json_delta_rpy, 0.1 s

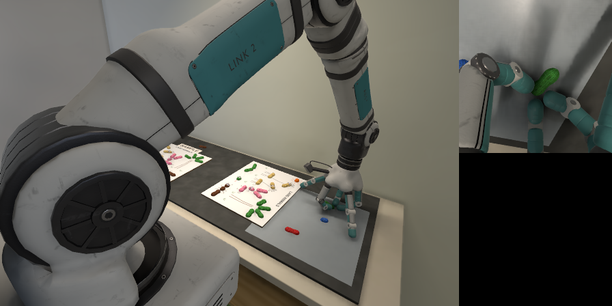R 641 -148 9, -2 4 -100, 79 -61 -4, 17, tips 0 -16 133, 113 -37 129, 10 13 133, -10 13 133, -113 -36 129. Base. Camera -16 -209 453, 74 51 -43, 58 -81 3

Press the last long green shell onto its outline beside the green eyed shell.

{"arm": {"position": {"x": -0.6, "y": 0.3, "z": -0.4}, "grip": 0.06}}
